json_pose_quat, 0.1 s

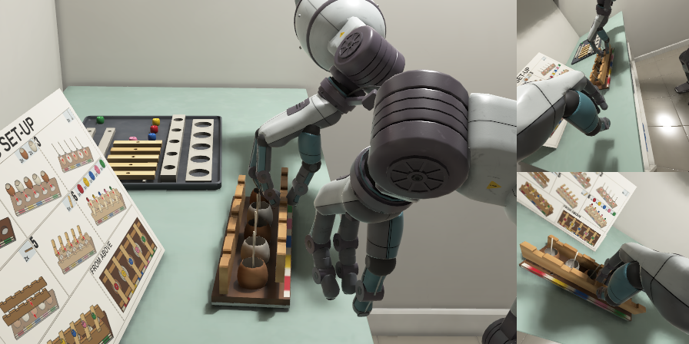R 600 -29 86, 6 3 -100, 95 -31 4, 6, tips 21 44 152, 33 70 154, 9 70 154. L 638 349 141, 0 -1 -100, -15 99 0, 20, tips 21 -38 153, 30 -78 155, 6 -78 154. Base. Camera 923 974 559, -25 -89 -38, -96 26 2
{"right": {"position": [0.600, -0.029, 0.086], "rotation": [0.003, 0.808, 0.588, 0.033], "gripper": 0.006, "thumb": [0.021, 0.044, 0.152], "index": [0.033, 0.070, 0.154], "middle": [0.009, 0.070, 0.154]}, "left": {"position": [0.638, 0.349, 0.141], "rotation": [0.002, 0.077, -0.997, 0.002], "gripper": 0.020, "thumb": [0.021, -0.038, 0.153], "index": [0.030, -0.078, 0.155], "middle": [0.006, -0.078, 0.154]}, "base": [0.000, 0.000, 0.000]}

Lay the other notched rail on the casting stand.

{"right": {"position": [0.600, -0.029, 0.085], "rotation": [-0.001, 0.808, 0.588, 0.031], "gripper": 0.000, "thumb": [0.023, 0.063, 0.145], "index": [0.031, 0.059, 0.150], "middle": [0.008, 0.060, 0.149]}}
